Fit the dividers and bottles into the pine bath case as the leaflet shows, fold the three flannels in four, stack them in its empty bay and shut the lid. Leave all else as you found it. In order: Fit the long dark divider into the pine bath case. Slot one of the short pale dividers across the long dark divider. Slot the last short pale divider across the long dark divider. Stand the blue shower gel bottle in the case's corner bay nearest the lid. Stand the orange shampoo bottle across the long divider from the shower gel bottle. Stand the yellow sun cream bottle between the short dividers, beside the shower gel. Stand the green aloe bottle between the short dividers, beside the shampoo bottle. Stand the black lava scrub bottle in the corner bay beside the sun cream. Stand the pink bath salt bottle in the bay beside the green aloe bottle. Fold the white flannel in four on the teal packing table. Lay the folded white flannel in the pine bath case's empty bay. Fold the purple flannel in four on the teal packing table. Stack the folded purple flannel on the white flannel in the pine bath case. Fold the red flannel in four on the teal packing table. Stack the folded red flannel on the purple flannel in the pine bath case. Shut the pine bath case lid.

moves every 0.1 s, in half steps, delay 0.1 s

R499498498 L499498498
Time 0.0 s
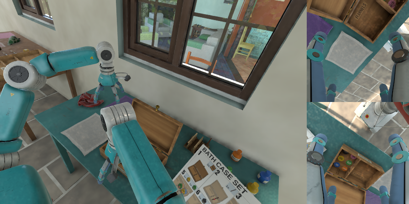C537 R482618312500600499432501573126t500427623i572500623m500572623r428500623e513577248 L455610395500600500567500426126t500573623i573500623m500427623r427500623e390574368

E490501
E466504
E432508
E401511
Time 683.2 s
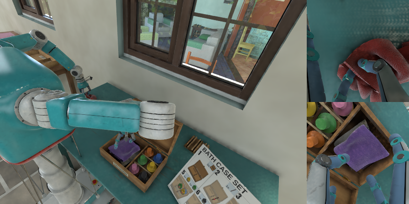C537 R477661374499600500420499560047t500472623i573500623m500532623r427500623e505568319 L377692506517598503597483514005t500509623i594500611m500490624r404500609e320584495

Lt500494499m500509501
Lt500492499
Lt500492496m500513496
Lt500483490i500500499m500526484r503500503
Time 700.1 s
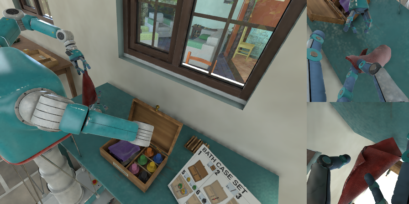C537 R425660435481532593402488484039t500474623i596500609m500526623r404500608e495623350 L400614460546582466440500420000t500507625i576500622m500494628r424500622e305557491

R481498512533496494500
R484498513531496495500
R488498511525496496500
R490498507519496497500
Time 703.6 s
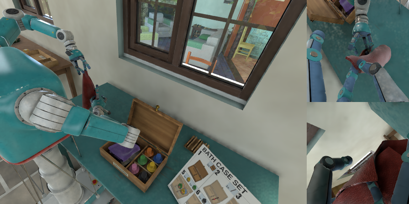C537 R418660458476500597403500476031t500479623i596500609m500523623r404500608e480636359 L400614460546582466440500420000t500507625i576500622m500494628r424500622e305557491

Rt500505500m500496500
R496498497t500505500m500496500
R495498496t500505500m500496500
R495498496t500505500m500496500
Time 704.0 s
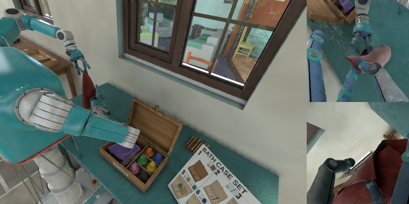C537 R417660457476500597403500476021t500485623i596500609m500519623r404500608e480636359 L400614460546582466440500420000t500507625i576500622m500494628r424500622e305557491

R496498497t500505500m500495500
R495498498t500505500m500495500
Rt500505500m500495500
Rt500505500m500495500
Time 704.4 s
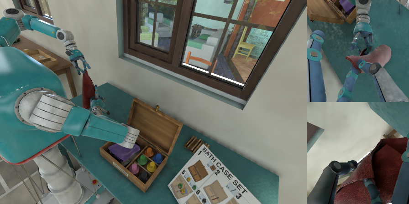C537 R416660457476500597403500476010t500490623i596500609m500514623r404500608e480637359 L400614460546582466440500420000t500507625i576500622m500494628r424500622e305557491

R499496498t500505500m500495500
Rt500505500m500495500
Rt500505500m500494500
Rt500506499m500493499
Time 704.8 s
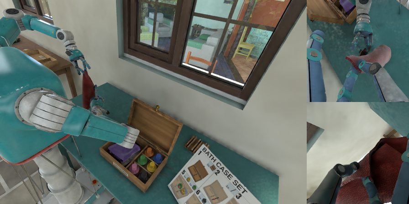C537 R416660457476500597403500476003t500495624i596500609m500511624r404500608e480637359 L400614460546582466440500420000t500507625i576500622m500494628r424500622e305557491

Rt500507498m500492499
Rt500508496m500489495
Rt500518489i496500503m500477485r504500503
Rt500526482i495500504m500466474r505500504
Rt500528479i495500504m500464470r505500504
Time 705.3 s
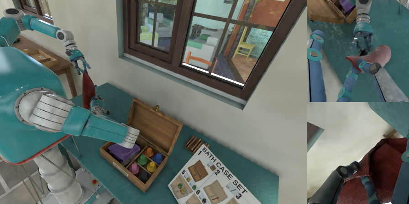C537 R416660457476500597403500476001t500495625i594500610m500510625r405500610e480637359 L400614460546582466440500420000t500507625i576500622m500494628r424500622e305557491

Ri495500504r505500504
Ri495500504r505500504
Rt500527480i494500504r505500504
Ri494500504r506500504
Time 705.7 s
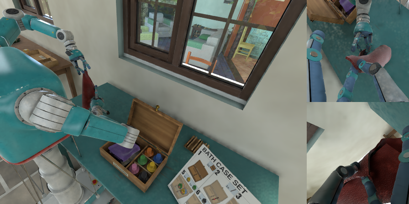C537 R416660457476500597403500476000t500496625i589500614m500510625r411500614e480637359 L400614460546582466440500420000t500507625i576500622m500494628r424500622e305557491

Ri494500504r506500504
R503494496497498499500i494500503r506500504e510488506
R506490495495496498500i494500503r506500503 L497498499502502499500
R510486493494492497500i494500503r505500503 L497498499504506498500
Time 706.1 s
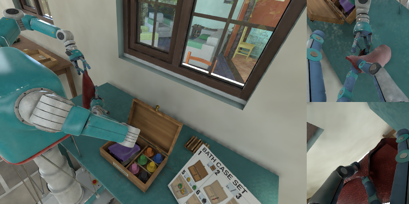C537 R416660457475501597403500475000t500496625i582500619m500510625r417500619e480636359 L400614460546582466440500420000t500507625i576500622m500494628r424500622e305557491

R515482490490488494500i495500503 L496500500504508498500
R520474487487482493500r503500502 L495500498504508498500
R524468485485480492500r502500501 L493500499504508495500
R525466483482478491500r501500500 L494500501506510495500
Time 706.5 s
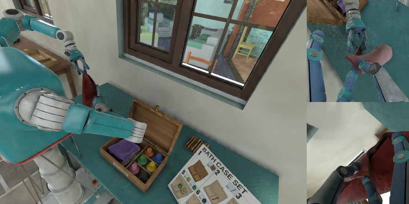C537 R420656455466510593406501466000t500496625i576500622m500510625r422500621e488627359 L400614460546582466436503423000t500507625i576500622m500494628r424500622e305558491

R525464483479478491500 L494500501506512495500
R525462483481478490500 L494500501507512496500
R521462484481478490500r502500501 L491500500507510496500
R517462484481480490500 L491502500506510495500
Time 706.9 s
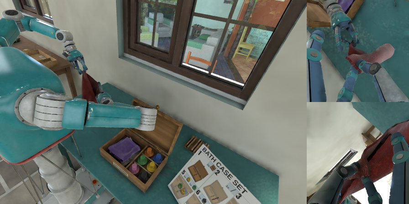C537 R425649451453526584413502451000t500496625i576500622m500510625r423500621e498609360 L398615461546582466430509429000t500506625i576500622m500494628r424500622e303559491

R512458485483482489500 L491502500506512495500
R509456486485482488500 L490500503507512496500
R507454487485482488500 L490500503507512496500
R504454486484484486500 L490500503506512495500
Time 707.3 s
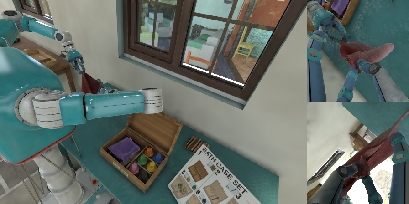C537 R428641448445540573421502439000t500496625i576500622m500510625r425500622e502587363 L397616461546582466425515436000t500506625i576500622m500494628r424500622e301560491

R501454488484484486500 L489502501506510495500
R499452489485484485500 L489502501506510495500
R501452488485484485500 L490502503507512496500
R501452488485486485500 L488502504507512496500
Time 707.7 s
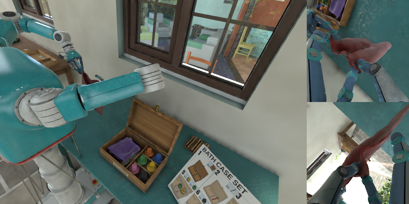C537 R429632445442554561428502430000t500496625i576500622m500510625r425500622e500565366 L395616462546582466421521443000t500506625i576500622m500494628r424500622e299561491

R502454490485486485500 L488502504506510495500
R499456489486486487500 L488500504506510495500
R497460490487486489500 L490500503505510497500
R500466491490488489500 L492500502504508498500
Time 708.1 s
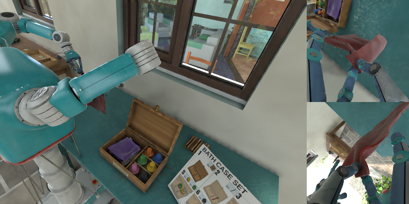C537 R429623443442565549436501423000t500496625i576500622m500510625r425500622e493547367 L393617463546582466417526451000t500506625i576500622m500494628r424500622e297562490

R499474494492492493500 L494500501504506498500
R498482496495496494500 L496500500
R499490498496496497500 L497498499502502499500
R499494498
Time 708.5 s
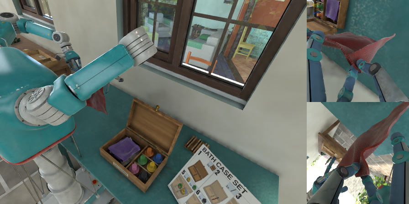C537 R429619442444571542440500420000t500497625i576500622m500510626r425500622e489539367 L392618463546582466416528454000t500506625i576500622m500494628r424500622e296562490

R499496498500500500500
hold
R499498498
hold
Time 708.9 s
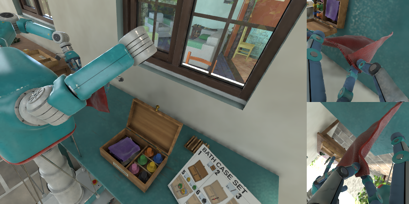C537 R429619442443571542441500420000t500497625i576500622m500510626r425500622e488538367 L392618464546582466415528455000t500506625i576500622m500494628r424500622e296562490

hold
hold
hold
hold
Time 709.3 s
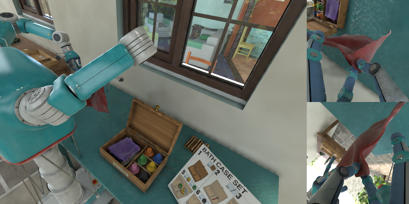C537 R429619442443571542441500420000t500497625i576500622m500510626r425500622e488539367 L392618464546582466415528455000t500506625i576500622m500494628r424500622e296562490

hold
hold
hold
hold
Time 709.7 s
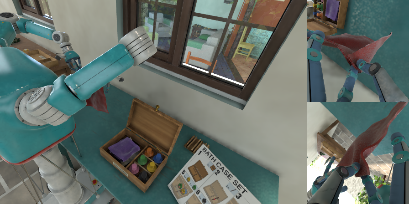C537 R429619442443571542441500420000t500497625i576500622m500510626r425500622e488539367 L392618464546582466415528455000t500506625i576500622m500494628r424500622e296562490

hold
hold
hold
hold
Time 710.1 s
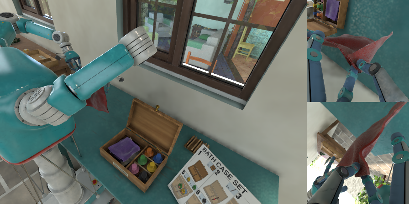C537 R429619442443571542441500420000t500497625i576500622m500510626r425500622e488539367 L392618464546582466415528455000t500506625i576500622m500494628r424500622e296562490

hold
hold
Lt500479484i503500499m500534475r497500499
Lt500498495i510500494m500511491r489500494
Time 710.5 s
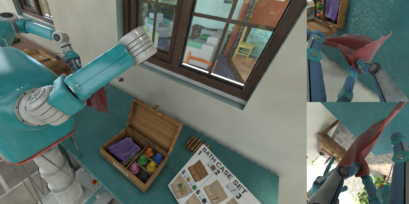C537 R429619442443571542441500420000t500497625i576500622m500510626r425500622e488539367 L392618464546582466415528455000t500506625i576500622m500494628r424500622e296562490

Lt500515498i518500489m500487496r483500490
Lt500519499i515500491m500479498r485500490
Lt500521499i510500493m500473497r489500492
Lt500511500i506500495m500483499
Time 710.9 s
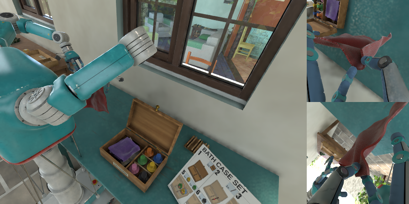C537 R429619442443571542441500420000t500497625i576500622m500510626r425500622e488539367 L392618464546582466415528455023t500521623i592500612m500484624r408500613e296562490

Lt500503500m500494499
Li503500497r497500497
Li502500498
hold
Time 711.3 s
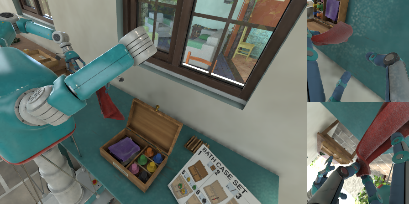C537 R429619442443571542441500420000t500497625i576500622m500510626r425500622e488539367 L392618464546582466415528455041t500527623i595500610m500473623r405500610e296562490

Li503500497r497500497
hold
Lr497500497
Lr497500497
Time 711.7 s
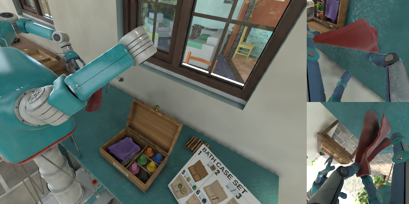C537 R429619442443571542441500420000t500497625i576500622m500510626r425500622e488539367 L392618464546582466415528455040t500527623i594500611m500473623r406500611e296562490

hold
hold
hold
hold
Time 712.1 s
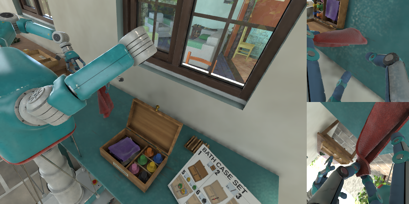C537 R429619442443571542441500420000t500497625i576500622m500510626r425500622e488539367 L392618464546582466415528455040t500527623i594500611m500473623r406500611e296562490

L497500499499498498500
R497496499 L496500500497496499500
R496494500 L490504503495490498500
R496494500 L488506504492486497500
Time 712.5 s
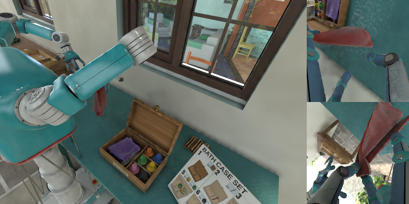C537 R429619442443571542441500420000t500497625i576500622m500510626r425500622e488539367 L391618464547581466417528452040t500527623i594500611m500473623r406500611e295563490

R496494500 L482508505491480496500
R494492501 L479510507489476497500
R494490501 L478514509486472496500e465498485
R493490499 L477516508486470494500
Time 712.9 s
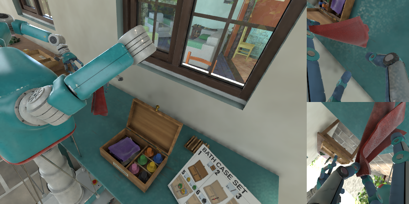C537 R428618442443571542441500420000t500497625i576500622m500510626r425500622e488538368 L388621466554578468426526438040t500527623i594500611m500473623r406500611e289564488

R493492499 L479516507486470494500
R494492501 L480520504485472492500
R492492502 L481524503485474490500
R492492502501500502500 L484528504486474487500
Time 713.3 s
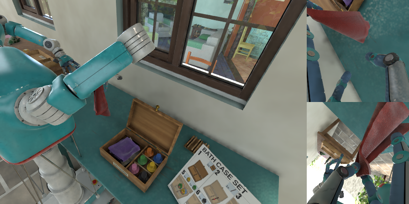C537 R427616443443571542441500420000t500497625i576500622m500510626r425500622e487537368 L384625467565571472443521421040t500527623i594500611m500473623r406500611e281564484

R492490502 L487534500485474485500
R494490501 L489538497487476484500
R496492500 L493534495490480485500
R496494500 L493530495493482486500
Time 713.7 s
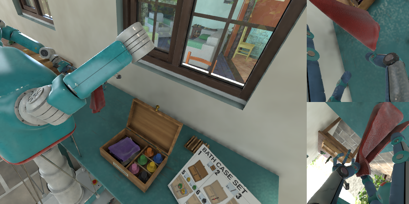C537 R426615443443570542441500420000t500497625i576500622m500510626r425500622e486536369 L382633468577561479461518410040t500527623i594500611m500473623r406500611e276568482

R496494500 L495530494493484486500e482540496
R496494500 L495528491491486487500e475564491
R494494501 L495528494492488489500e468574485
R494494501e500500500 L495526494493488488500e467580477
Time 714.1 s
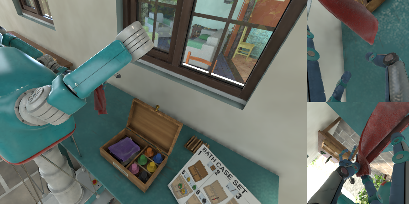C537 R425614444443570542441500420000t500497625i576500622m500510626r425500622e486536369 L381639467584551484473515405040t500527623i594500611m500473623r406500611e272576481

R495494498 L495528494493484486500e460590467
R496492500 L496532493492482484500
R496494500 L495534494492482484500
R496494500 L494530497493486488500
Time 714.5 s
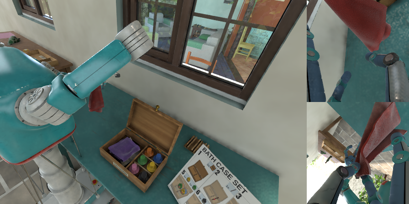C537 R424613444443570542441500420000t500497625i576500622m500510626r425500622e485535369 L381645466591541491485511402040t500527623i594500611m500473623r406500611e265595474

R496494500 L495522496494488489500
L498514496496492493500
L497508499498494496500
hold
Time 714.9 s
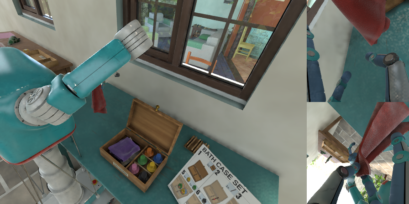C537 R423613444443570542441500420000t500497625i576500622m500510626r425500622e485535369 L380650466594535497494509401040t500527623i594500611m500473623r406500611e261608466

L499500498
hold
hold
hold
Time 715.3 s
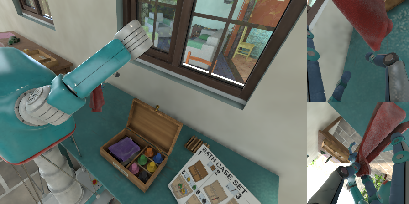C537 R423613444443570542441500420000t500497625i576500622m500510626r425500622e485535369 L380650466594534498495509401040t500527623i594500611m500473623r406500611e260610465

hold
hold
hold
hold
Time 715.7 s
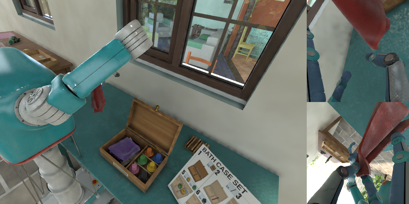C537 R423613444443570542441500420000t500497625i576500622m500510626r425500622e485535369 L380650466594534498495508401040t500527623i594500611m500473623r406500611e260610465

hold
hold
hold
hold
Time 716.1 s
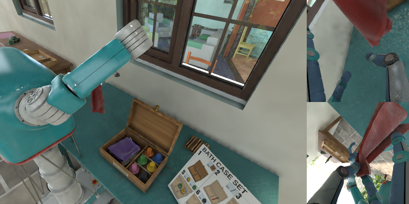C537 R423613444443570542441500420000t500497625i576500622m500510626r425500622e485535369 L380650466594534498495509401040t500527623i594500611m500473623r406500611e260610465

hold
hold
hold
hold
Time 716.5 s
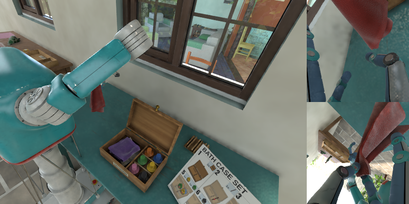C537 R423613444443570542441500420000t500497625i576500622m500510626r425500622e485535369 L380650466594534498495509401040t500527623i594500611m500473623r406500611e260610465

hold
hold
hold
hold
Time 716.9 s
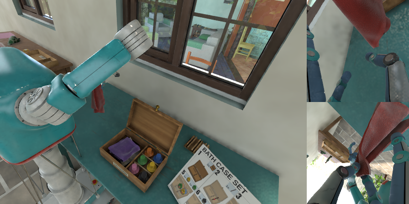C537 R423613444443570542441500420000t500497625i576500622m500510626r425500622e485535369 L380650466594534498495509401040t500527623i594500611m500473623r406500611e260610465

hold
hold
hold
hold
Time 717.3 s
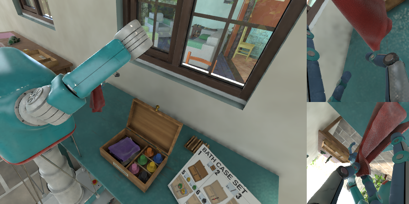C537 R423613444443570542441500420000t500497625i576500622m500510626r425500622e485535369 L380650466594534498495509401040t500527623i594500611m500473623r406500611e260610465

hold
hold
hold
hold
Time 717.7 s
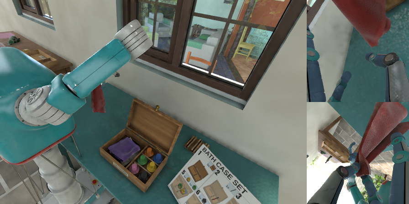C537 R423613444443570542441500420000t500497625i576500622m500510626r425500622e485535369 L380650466594534498495509401040t500527623i594500611m500473623r406500611e260610465

hold
hold
hold
hold
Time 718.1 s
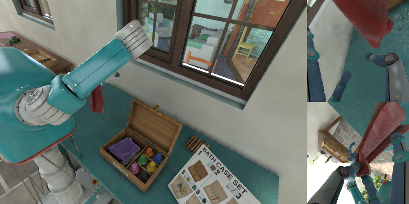C537 R423613444443570542441500420000t500497625i576500622m500510626r425500622e485535369 L380650466594534498495509401040t500527623i594500611m500473623r406500611e260610465

hold
hold
hold
hold
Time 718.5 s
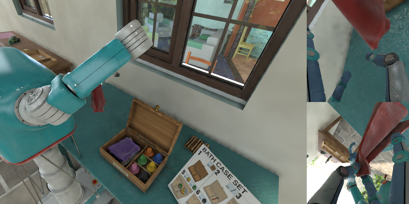C537 R423613444443570542441500420000t500497625i576500622m500510626r425500622e485535369 L380650466594534498495509401040t500527623i594500611m500473623r406500611e260610465

hold
hold
hold
hold
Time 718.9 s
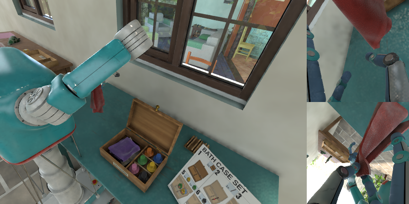C537 R423613444443570542441500420000t500497625i576500622m500510626r425500622e485535369 L380650466594534498495509401040t500527623i594500611m500473623r406500611e260610465

hold
hold
hold
hold
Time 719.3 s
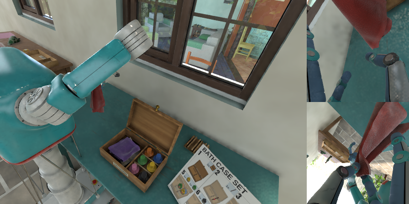C537 R423613444443570542441500420000t500497625i576500622m500510626r425500622e485535369 L380650466594534498495509401040t500527623i594500611m500473623r406500611e260610465

hold
hold
hold
hold
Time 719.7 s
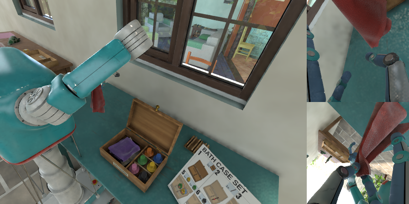C537 R423613444443570542441500420000t500497625i576500622m500510626r425500622e485535369 L380650466594534498495509401040t500527623i594500611m500473623r406500611e260610465

hold
hold
hold
hold
